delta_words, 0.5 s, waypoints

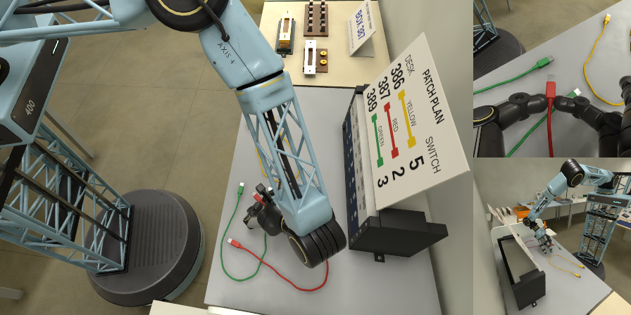R 4 727 322, -35 71 61, 79 -13 60, 6, tips 0 -18 158, 30 104 172, 0 12 160, -30 105 171. Camera 1625, -8 83 55, 100 9 0

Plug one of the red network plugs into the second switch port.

R right 46 up 18 away 50 cw 34 tipleft 1 close 6t500515490i500492504m500478485r500490505
